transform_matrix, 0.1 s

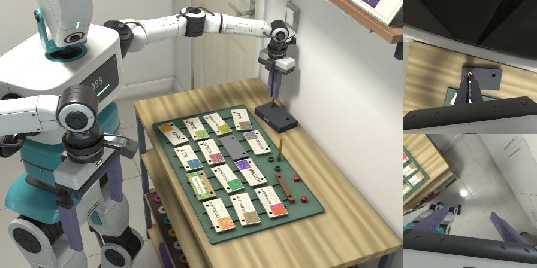R 372 -347 405, 0 0 -100, 0 -100 0, 128. L 418 689 84, 2 3 -100, 93 -38 1, 6. Base. Camera 837 -898 1149, -32 72 -61, 91 41 0
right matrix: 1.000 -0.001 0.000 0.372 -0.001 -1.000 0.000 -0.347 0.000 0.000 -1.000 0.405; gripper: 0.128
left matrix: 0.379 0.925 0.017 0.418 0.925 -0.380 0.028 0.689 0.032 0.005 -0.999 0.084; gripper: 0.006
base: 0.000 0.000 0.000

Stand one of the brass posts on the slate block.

right matrix: 1.000 0.000 0.000 0.372 0.000 -1.000 0.000 -0.347 0.000 0.000 -1.000 0.405
left matrix: 0.379 0.925 0.018 0.418 0.925 -0.380 0.027 0.689 0.032 0.006 -0.999 0.084; gripper: 0.032
